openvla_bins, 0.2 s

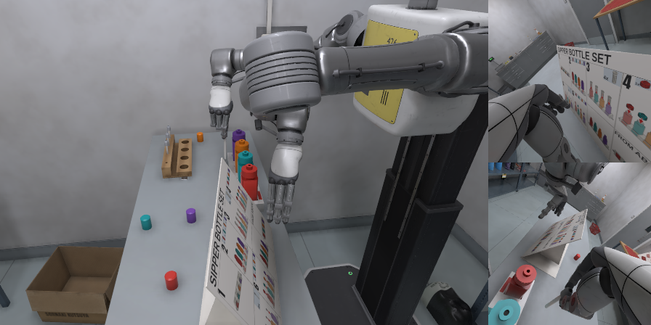R -65 -98 1026, -2 86 51, -9 51 -86, 3, tips 16 38 134, 17 65 135, 7 48 70, -11 45 62. L 82 99 788, 0 86 51, 20 -50 84, 104, tips 9 10 133, 25 -112 135, 6 -113 135, -11 -113 131. Base. Camera 696, 1 -86 -51

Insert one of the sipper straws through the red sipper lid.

162 131 105 128 79 99 0 128 128 128 128 128 128 128 128 128 128 128 128 128 128 128 128 128 128 255 128 128 128 128 128 128 128 128 128 128 128 128 128 128 128
